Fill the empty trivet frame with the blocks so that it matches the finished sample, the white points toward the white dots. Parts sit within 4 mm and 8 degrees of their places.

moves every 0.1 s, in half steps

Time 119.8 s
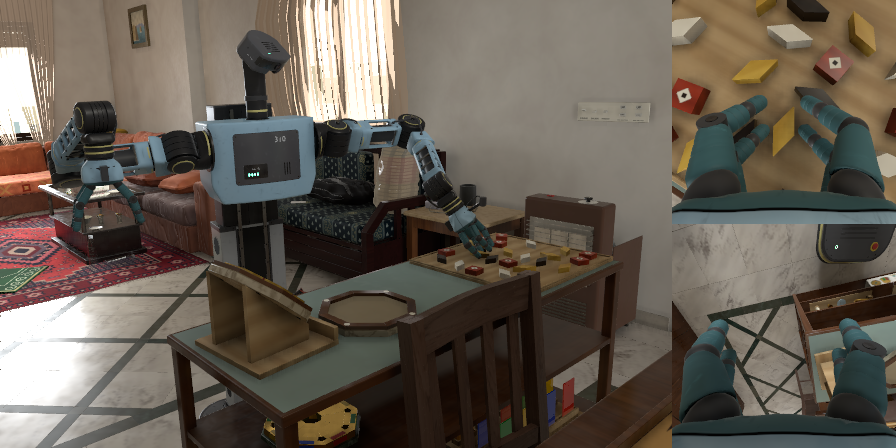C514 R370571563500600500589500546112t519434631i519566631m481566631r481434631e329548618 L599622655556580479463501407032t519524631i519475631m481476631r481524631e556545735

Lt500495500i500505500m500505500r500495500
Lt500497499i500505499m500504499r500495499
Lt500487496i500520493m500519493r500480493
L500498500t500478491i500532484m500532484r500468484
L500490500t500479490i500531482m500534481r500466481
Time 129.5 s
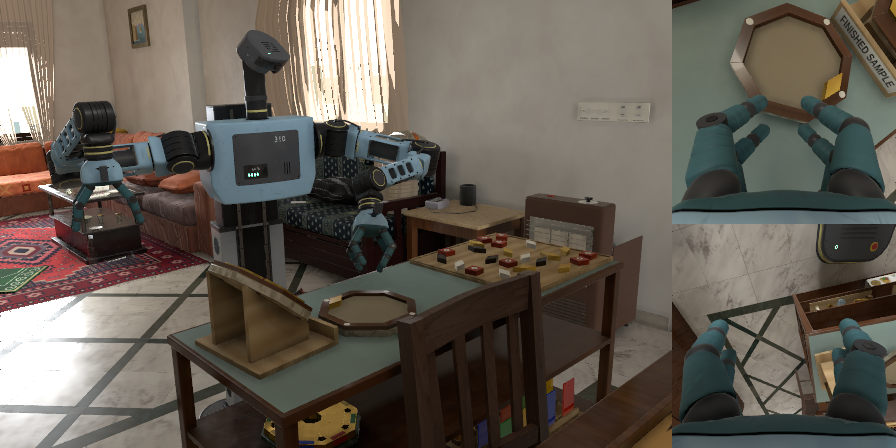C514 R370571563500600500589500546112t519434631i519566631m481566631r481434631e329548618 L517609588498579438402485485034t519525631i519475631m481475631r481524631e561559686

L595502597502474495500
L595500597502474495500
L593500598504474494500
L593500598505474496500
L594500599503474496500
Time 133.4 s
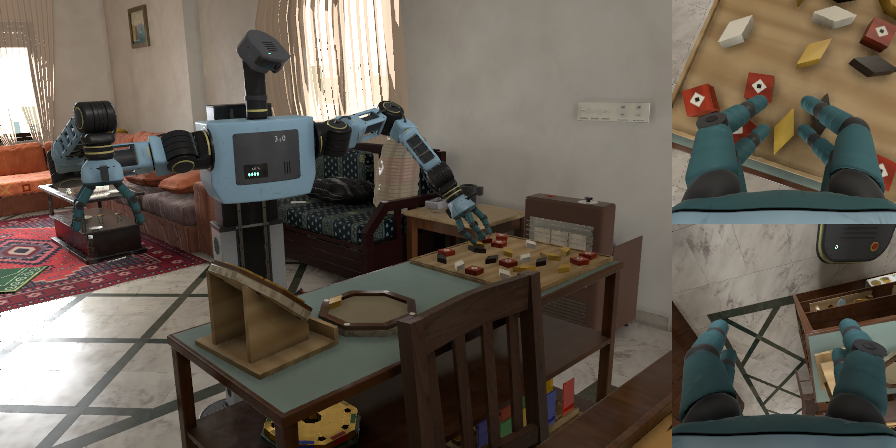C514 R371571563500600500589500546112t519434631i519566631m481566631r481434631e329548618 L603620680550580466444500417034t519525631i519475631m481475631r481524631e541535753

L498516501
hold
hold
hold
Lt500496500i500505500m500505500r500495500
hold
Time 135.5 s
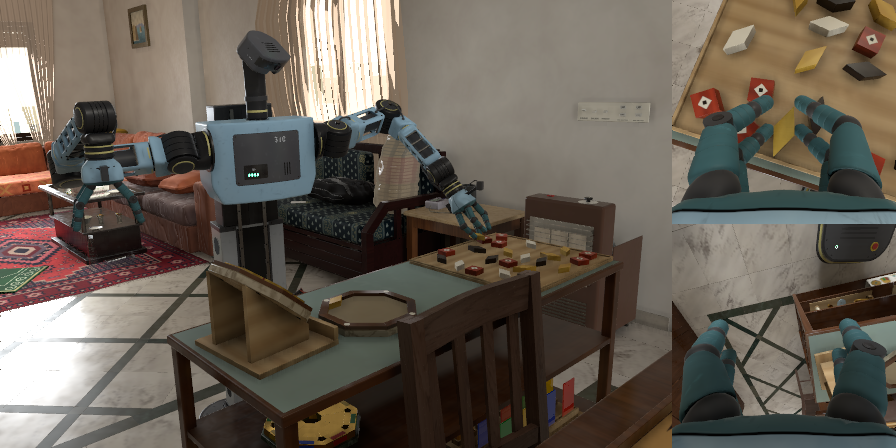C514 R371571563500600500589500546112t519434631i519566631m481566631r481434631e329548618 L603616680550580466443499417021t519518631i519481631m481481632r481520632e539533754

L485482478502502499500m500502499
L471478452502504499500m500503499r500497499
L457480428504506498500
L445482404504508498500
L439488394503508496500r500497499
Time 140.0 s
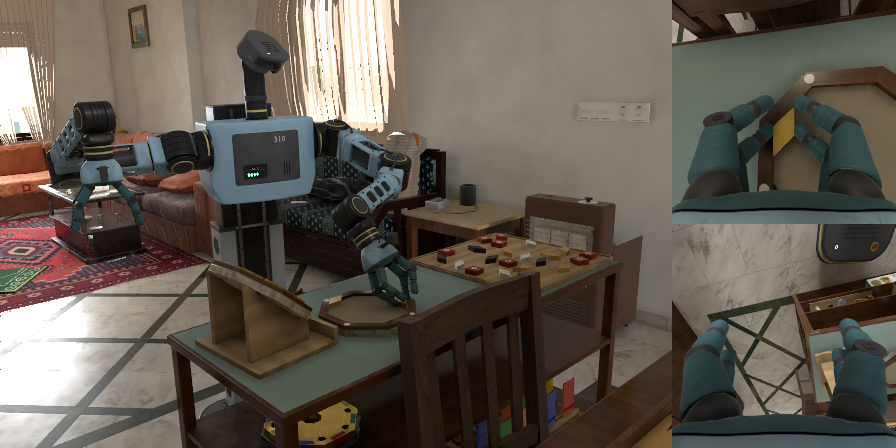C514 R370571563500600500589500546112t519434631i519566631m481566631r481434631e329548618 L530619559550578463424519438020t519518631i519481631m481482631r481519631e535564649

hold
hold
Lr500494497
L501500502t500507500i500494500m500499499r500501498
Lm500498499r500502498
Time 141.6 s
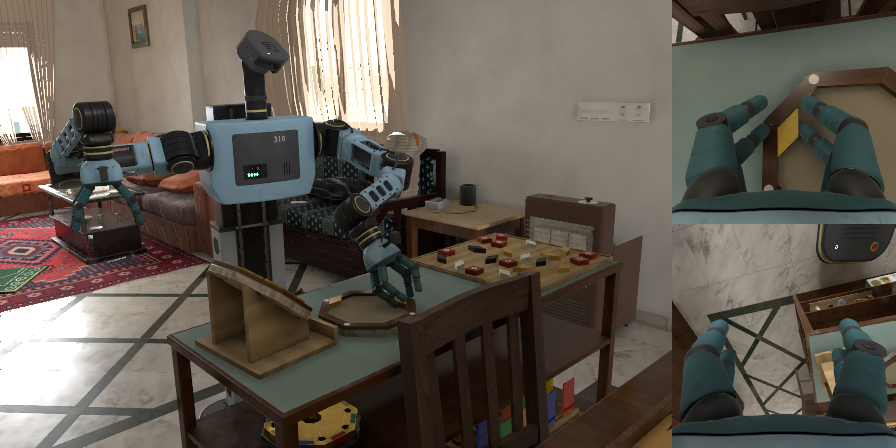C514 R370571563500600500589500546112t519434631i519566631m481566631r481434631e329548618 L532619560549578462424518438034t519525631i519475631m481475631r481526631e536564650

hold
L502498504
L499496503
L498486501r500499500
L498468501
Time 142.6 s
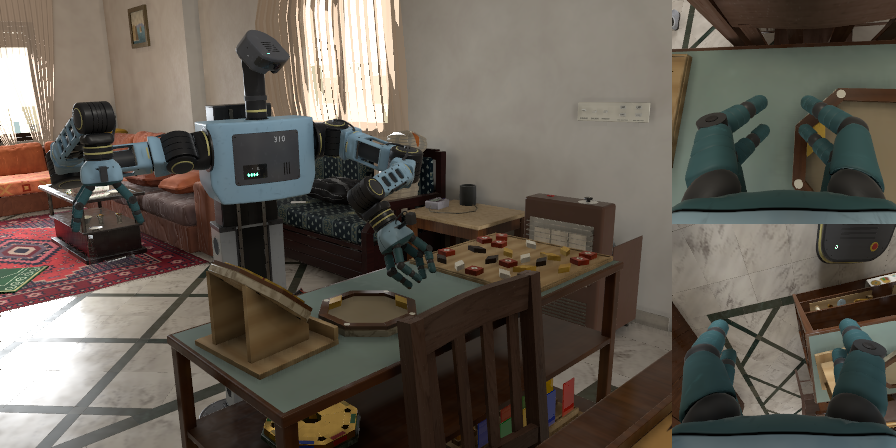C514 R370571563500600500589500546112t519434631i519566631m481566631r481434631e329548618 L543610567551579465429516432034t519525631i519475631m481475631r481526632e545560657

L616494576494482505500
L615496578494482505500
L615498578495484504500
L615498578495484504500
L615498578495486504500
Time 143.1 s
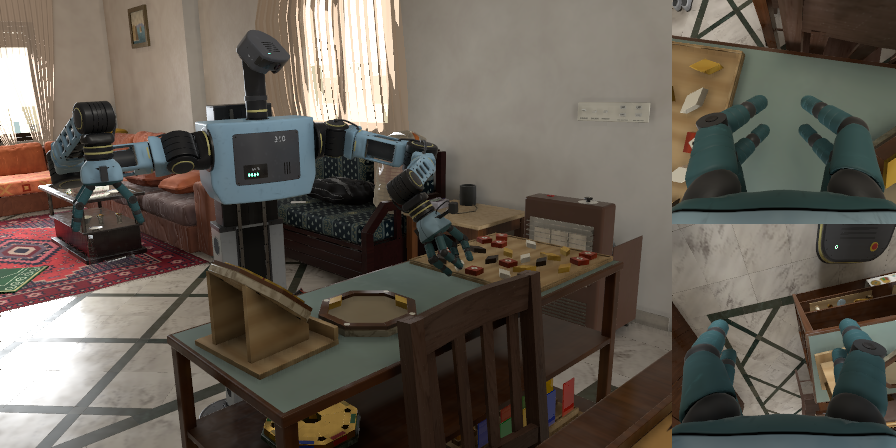C514 R370571563500600500589500546112t519434631i519566631m481566631r481434631e329548618 L568609584552579468438510422034t519525631i519475631m481475631r481526632e557558675

L613498579495484504500
L613500579495484504500
L615500578495484504500
L615500578493484503500
L613502579495484503500
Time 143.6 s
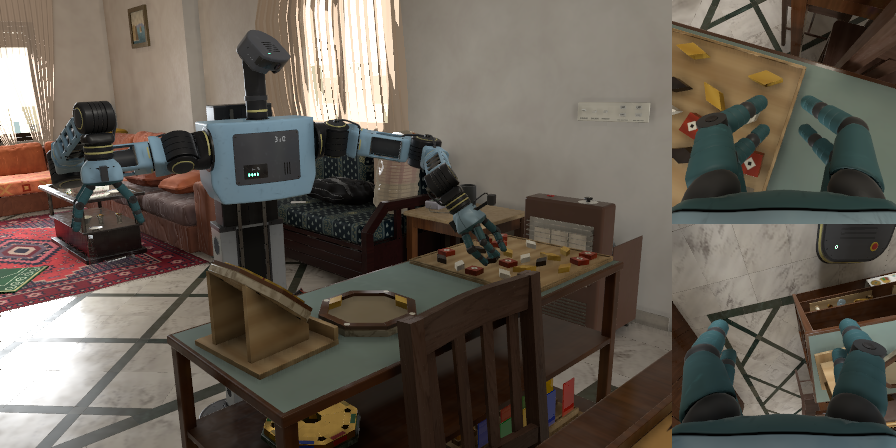C514 R370571563500600500589500546112t519434631i519566631m481566631r481434631e329548618 L593609600553580471447505415034t519525631i519475631m481475631r481526632e563556693

L613504579495482503500
L609506576495482503500
L605514572495482503500
L586524559496484500500
L556534540496488500500
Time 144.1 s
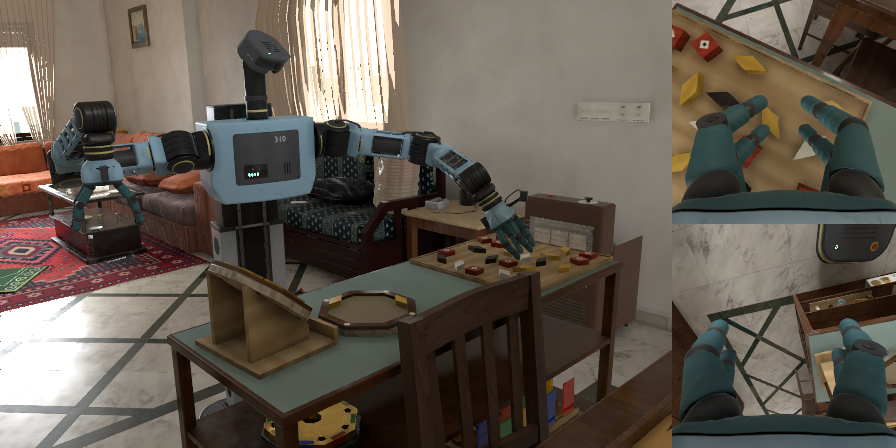C514 R370571563500600500589500546112t519434631i519566631m481566631r481434631e329548618 L617612616554580475458500409034t519525631i519475631m481475631r481526632e563555702

L528532522497492499500
L511520510
L502508504
hold
hold
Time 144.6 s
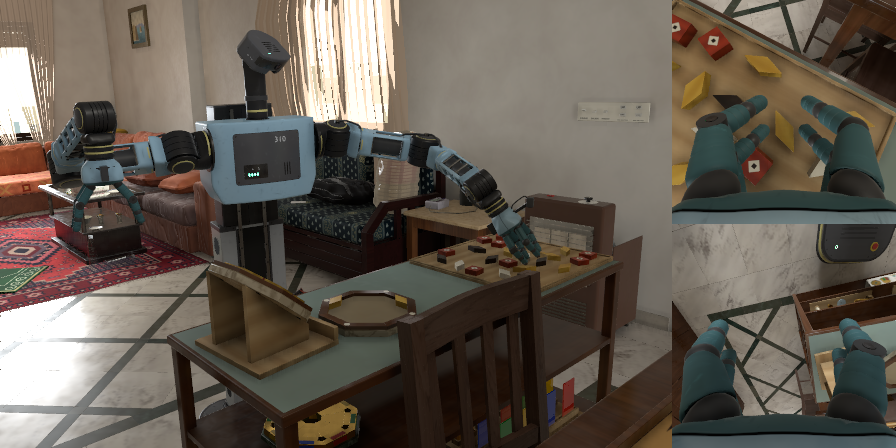C514 R370571563500600500589500546112t519434631i519566631m481566631r481434631e329548618 L620616619555580476462499408034t519525631i519475631m481475631r481526632e563556702

hold
L498514501502498499500
L497526499502496499500
L497532499
L498526501
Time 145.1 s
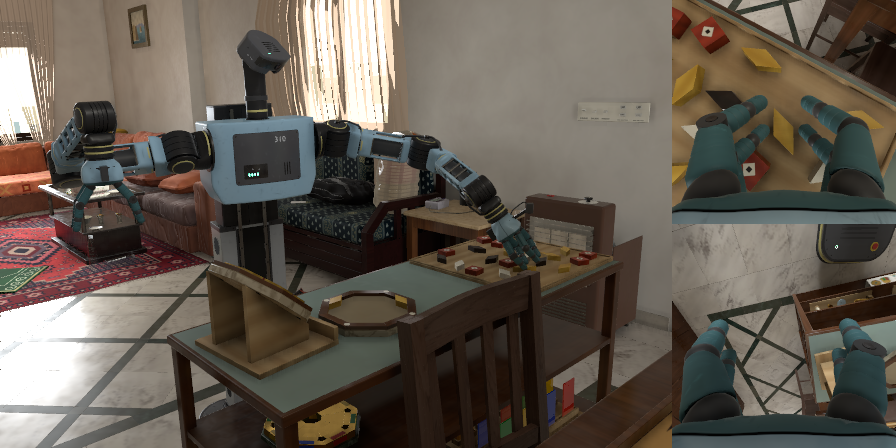C514 R371571563500600500589500546112t519434631i519566631m481566631r481434631e329548618 L620621618556580478463500407034t519525631i519475631m481475631r481526632e563558700

L499516503500498500500
hold
hold
hold
Lt500495500i500505500m500504501r500494500
hold
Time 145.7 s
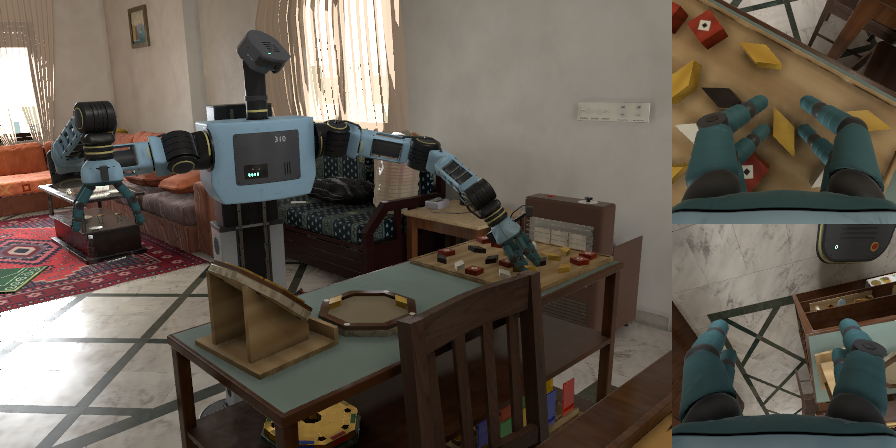C514 R370571563500600500589500546112t519434631i519566631m481566631r481434631e329548618 L620622618556580478464500407032t519524631i519476631m481476631r481525632e563559700

Lt500495500i500505500m500504500r500494500
Lt500497499i500505499m500505499r500494499
Lt500487496i500518494m500519493r500481493
Lt500495498i500507498m500508498r500491497
L498492501t500490496i500515494m500518493r500481492
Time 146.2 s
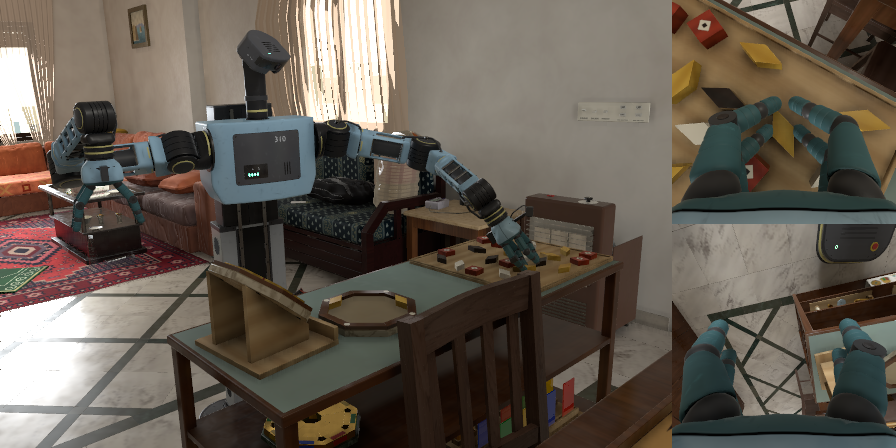C514 R370571563500600500589500546112t519434631i519566631m481566631r481434631e329548618 L620622618556580478464500407006t519512629i519490628m481481631r481517631e563559700

L498482501t500506502i500492503m500501500r500501500
L499468503
L499460503
L501466502m500502500
Lr500499500
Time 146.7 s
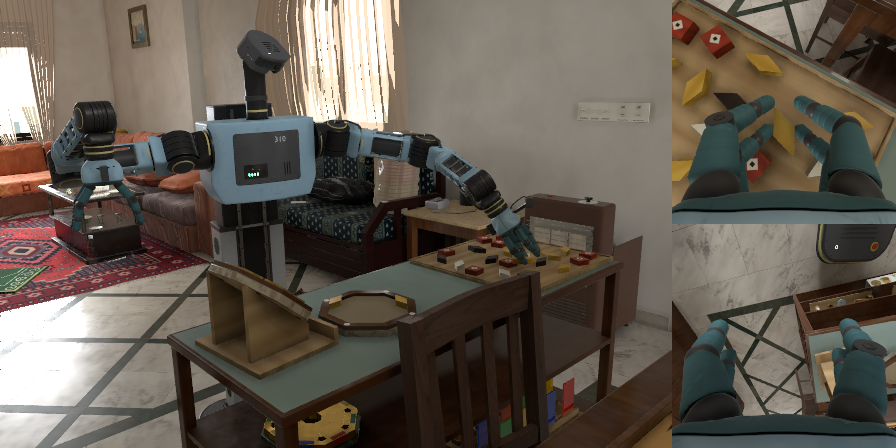C514 R370571563500600500589500546112t519434631i519566631m481566631r481434631e329548618 L620616619556580478464500407019t519518631i519483631m481481631r481520631e563557701

hold
hold
Lm500502500r500498500
L496498502
L488488497500498500500m500503500r500497499
L473480491500496500500
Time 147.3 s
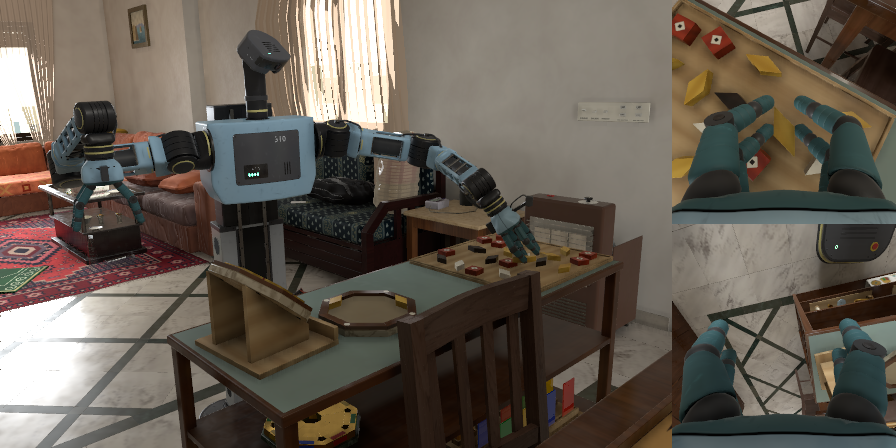C514 R371571563500600500589500546112t519434631i519566631m481566631r481434631e329548618 L619615618556580479465500406020t519518631i519482631m481481632r481520631e563557701

L445476477502494499500r500497499e501492484
L416478467504492498500r500497499e500494476
L393482458505492497500m500503499r500496499
L380486453506492499500
L373490452506494499500
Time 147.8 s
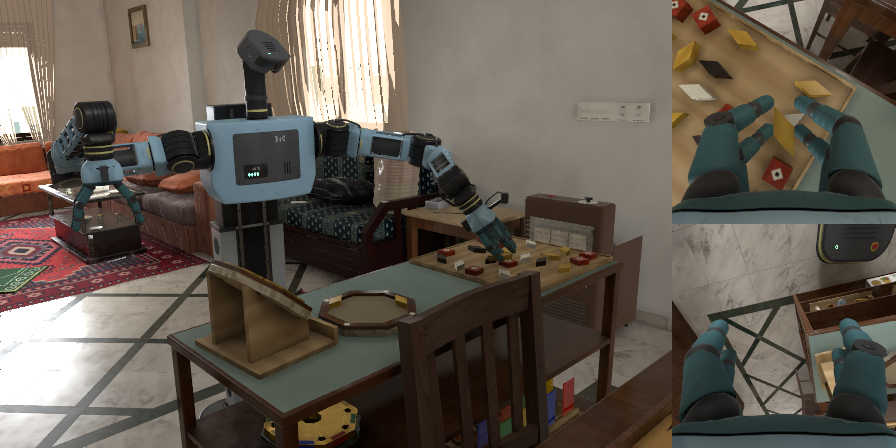C514 R370571563500600500589500546112t519434631i519566631m481566631r481434631e329548618 L599611610558580484470503405020t519518631i519482631m481481632r481519631e563556696

L370492451506494499500
L371494453506494499500m500504498
L373496452506494499500r500496499
L370496451506494499500
L371496453506494499500
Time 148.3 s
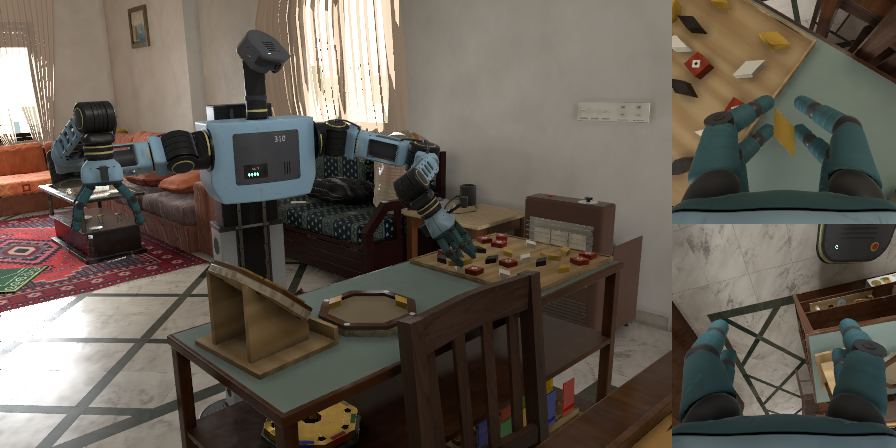C514 R370571563500600500589500546112t519434631i519566631m481566631r481434631e329548618 L571610599560580490474508404020t519518631i519482631m481481631r481519631e559559681

L371496453506494499500r500495499
L371496453506494499500e449496402
L373496452506494499500e444476401
L374494454506492499500e431470398
L376494453506492499500e420470401
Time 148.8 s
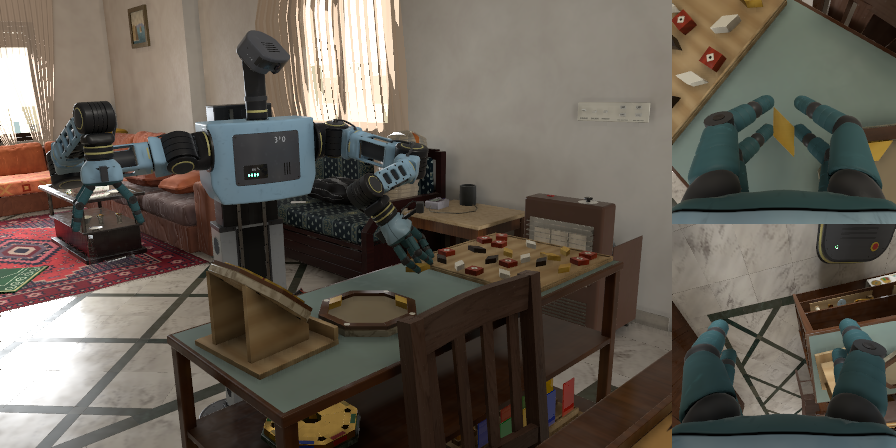C514 R370571563500600500589500546112t519434631i519566631m481566631r481434631e329549618 L543609588561579497479513403020t519518631i519482631m481481631r481519631e548558659

L373496452504492500500m500505499e410474408
L373498452504492500500e395476410
L375500451504492500500r500495499e385486422
L382506452504492500500
L393516458504490500500
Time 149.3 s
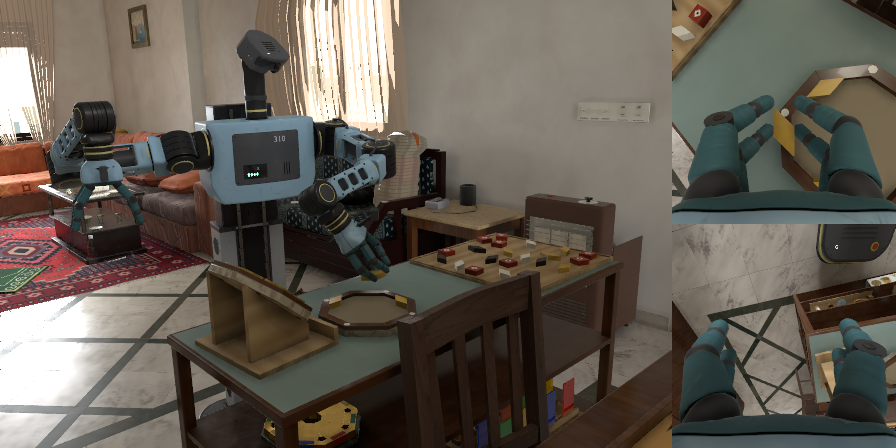C514 R370571563500600500589500546112t519434631i519566631m481566631r481434631e329548618 L516610577562579505486518403020t519518631i519482631m481481631r481519632e525554641

L422526471502492499500
L452532483500494500500r500495498
L480526494498496501500
Lm500506498r500494498
hold
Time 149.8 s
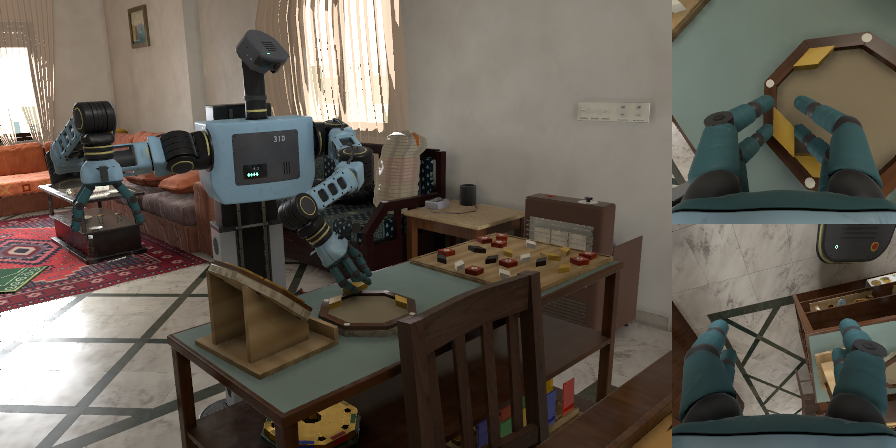C514 R370571563500600500589500546112t519434631i519566631m481566631r481434631e329548618 L507615574561579509490518402020t519518631i519482631m481481631r481518631e509557636

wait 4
L502500504
hold
hold
Lr500494498
L502500504
L503502505m500506498
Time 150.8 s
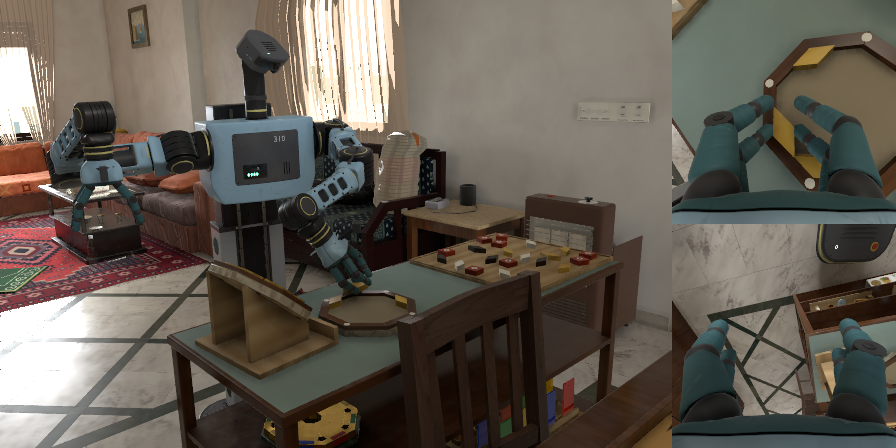C514 R370571563500600500589500546112t519434631i519566631m481566631r481434631e329548618 L507615574561579508490518402020t519518631i519482631m481481631r481518631e510557636

L503508505
L502514504m500507498
L502518504
L500518504
L498514505
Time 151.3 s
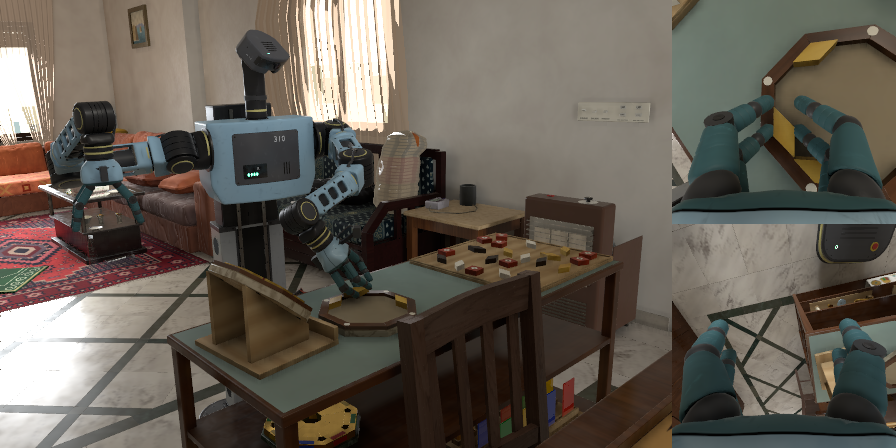C514 R370571563500600500589500546112t519434631i519566631m481566631r481434631e329548618 L508618574561579508490518402020t519518631i519482631m481481631r481518631e509559636

hold
hold
hold
Lt500507500i500493500m500500499r500500498
Lm500499499r500502498
L500500504m500497499r500503498
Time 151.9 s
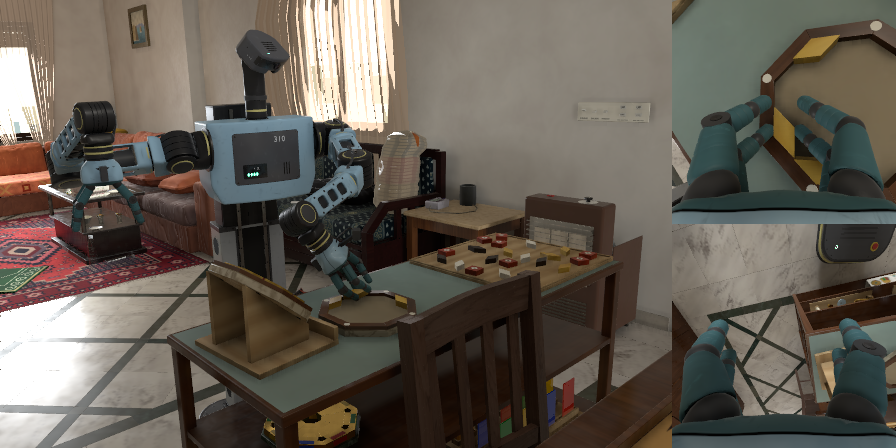C514 R370571563500600500589500546112t519434631i519566631m481566631r481434631e329548618 L507619574561579508490518402029t519523631i519478631m481481631r481520630e509559636

L501500506m500497499r500503499
L502498508m500496500r500503500
L502498513m500496501r500503501
L502496514r500503502
L502496514
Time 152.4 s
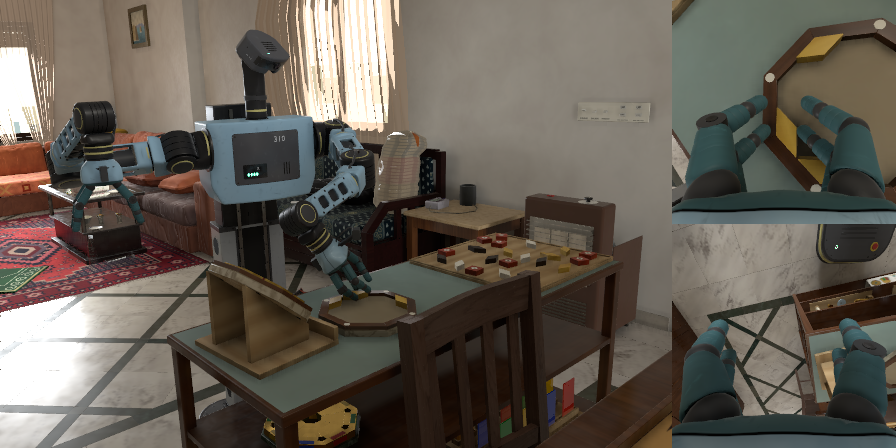C514 R370571563500600500589500546112t519434631i519566631m481566631r481434631e329548618 L507619576561579508490518402034t519525631i519475631m481476631r481524630e511559637

hold
L501496506
Lr500499500
L501492502
L500478500
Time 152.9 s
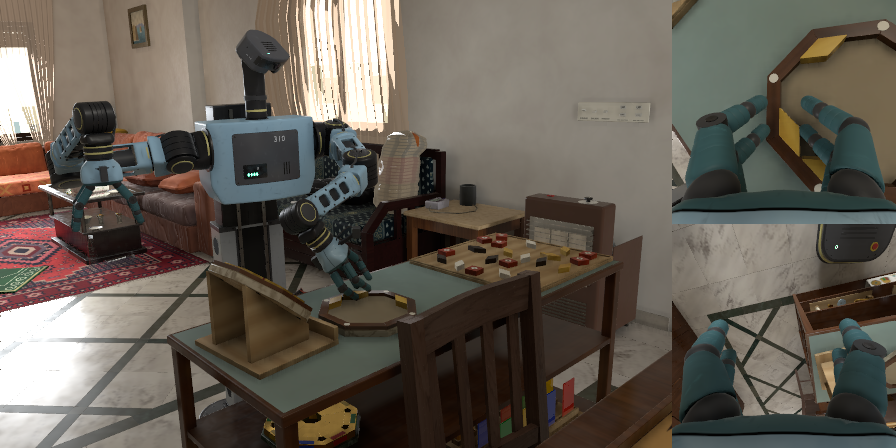C514 R370571563500600500589500546112t519434631i519566631m481566631r481434631e329548618 L507619577561579508490518402034t519525631i519475631m481476631r481526631e512559637

L503462501499502498500
L517450507497512499500
L534446515496524500500
L556450524494536501500e603450535
L573460532495542503500e615450551
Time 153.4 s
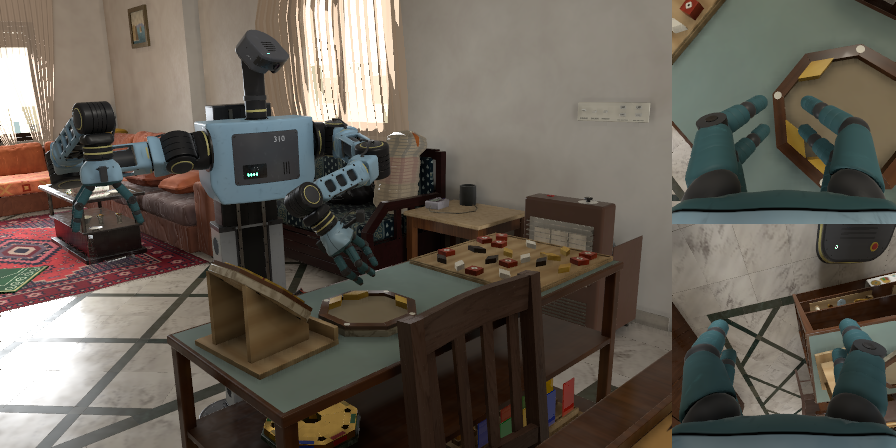C514 R370571563500600500589500546112t519434631i519566631m481566631r481434631e329548618 L511610577562579501481516403034t519525631i519475631m481476631r481525631e523553640

L584470537493544503500
L589476537493544503500
L591480538492544506500
L592484540492544506500
L590488541492544506500
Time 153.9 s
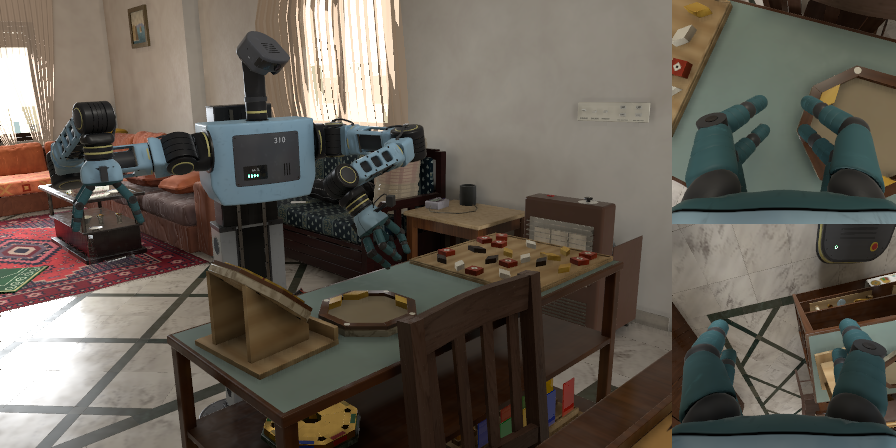C514 R370571563500600500589500546112t519434631i519566631m481566631r481434631e329549618 L531604585554579473446508416034t519525631i519475631m481476631r481525631e548545658

L590490539492544506500
L586492537494544507500
L578494534494544507500
L561496526495538504500
L543498520495530504500
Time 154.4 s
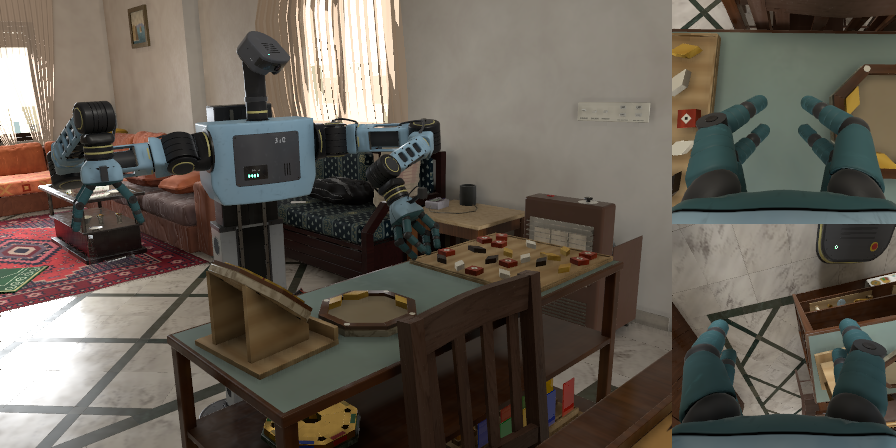C514 R370571563500600500589500546112t519434631i519566631m481566631r481434631e329549618 L548602591538580453422501438034t519525631i519475631m481475631r481525631e562544684

L523500511496520502500
L510500506
L504500503500502500500
hold
hold
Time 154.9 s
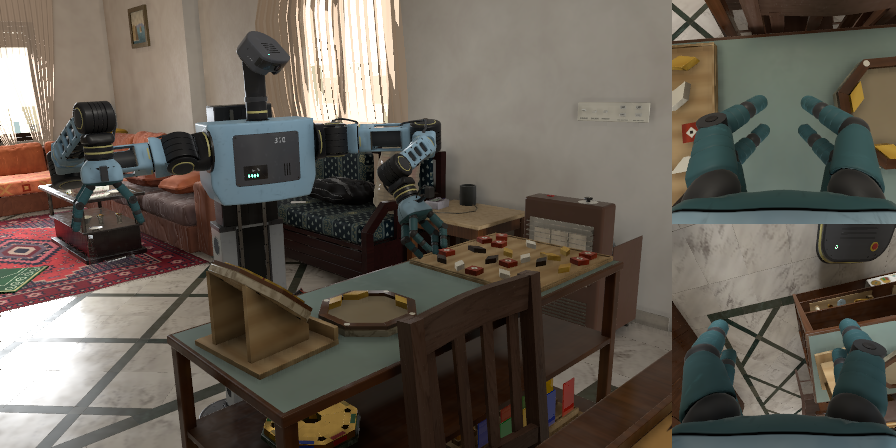C514 R370571563500600500589500546112t519434631i519566631m481566631r481434631e329549618 L551602592533580450417500445034t519525631i519475631m481475631r481525631e563545689

B501500500
B508503500
B521508500
B533513499
B540516499
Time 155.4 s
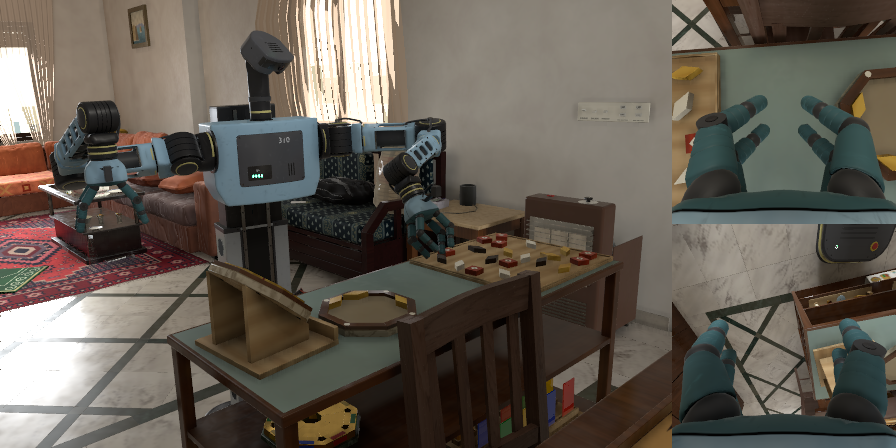C514 R374571560501600500589500546112t519434631i519566631m481566631r481434631e335549612 L555601589534579449417500445034t519525631i519475631m481475631r481525631e569545683

B540516500
B533513500
B520508500
hold
hold
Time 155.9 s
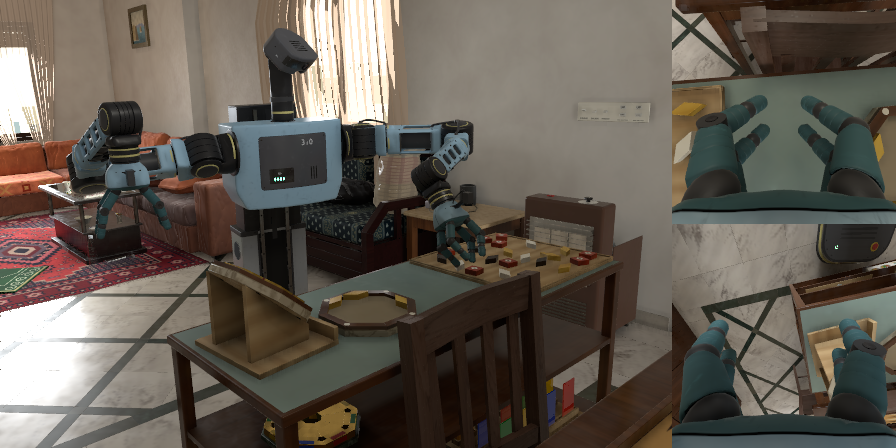C514 R389571546499600501589500546112t519434631i519566631m481566631r481434631e347549603 L570603575533580450417500445034t519525631i519475631m481475631r481525631e581544674

hold
hold
hold
hold
hold
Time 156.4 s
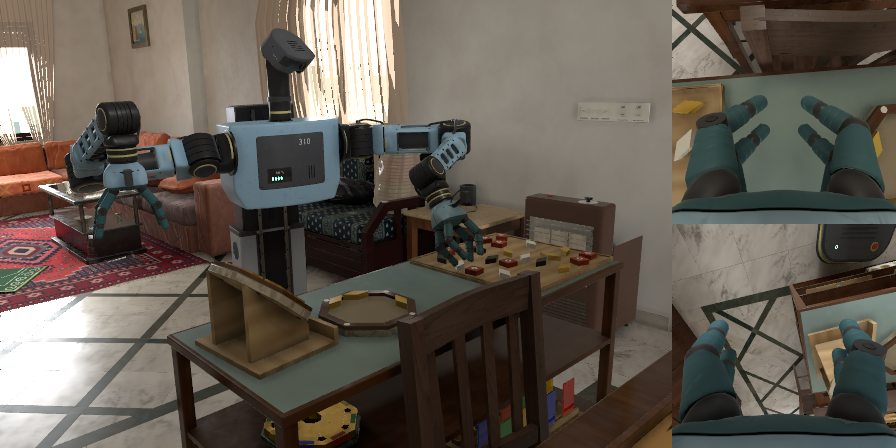C514 R388571547500600500589500546112t519434631i519566631m481566631r481434631e347549602 L569603576533580450417500445034t519525631i519475631m481475631r481525631e581545673

hold
hold
hold
hold
L506498504500506500500
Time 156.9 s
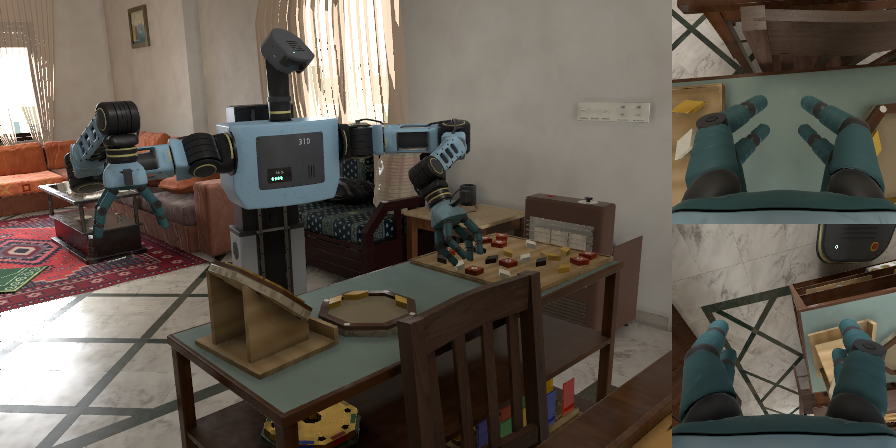C514 R388571547500600500589500546112t519434631i519566631m481566631r481434631e347549602 L569602576534580450417500445034t519525631i519475631m481475631r481525631e581545673

L512498507500512500500
L529500515501524502500
L548502521501532502500
L567504528500540500500
L579506531500542500500
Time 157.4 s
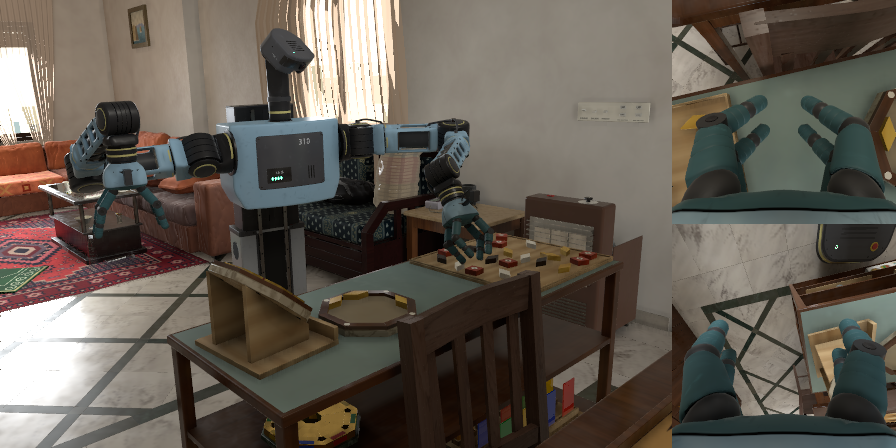C514 R388571547500600500589500546112t519434631i519566631m481566631r481434631e347549602 L574603578525580446409500458034t519525631i519475631m481475631r481525631e582545682

L587508534500544500500
L591510537498546501500
L593512537497546499500
L593516537497546499500
L591520537499546498500
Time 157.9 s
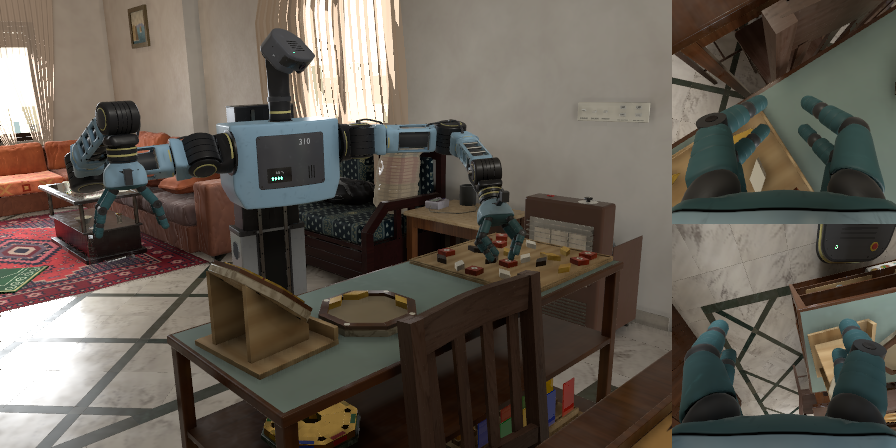C514 R388571547500600500589500546112t519434631i519566631m481566631r481434631e347549602 L593605585505580441400500491034t519525631i519475631m481475631r481525631e582547694

L585524535500546500500
L576528530499544498500
L564536527499540498500
L543542520497532499500
L521542512497522499500
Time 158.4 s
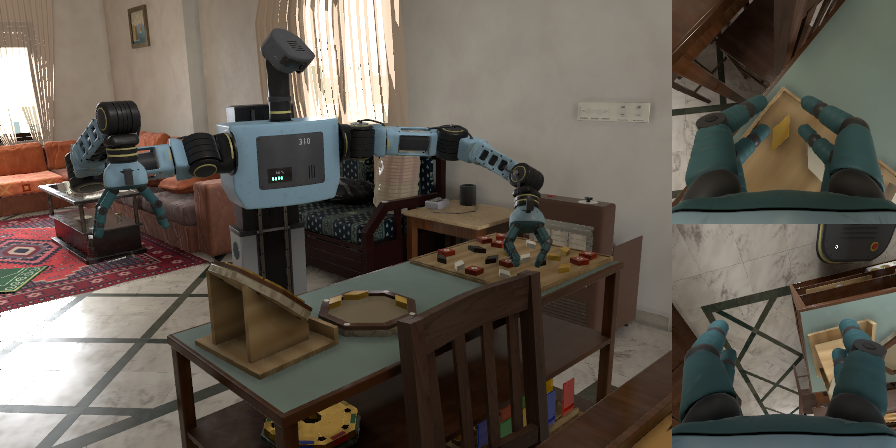C514 R388571547500600500589500546112t519434631i519566631m481566631r481434631e347549602 L611613592484580442403500526034t519525631i519475631m481475631r481525631e582550689

L507530505
hold
hold
L499500503502500499500
hold
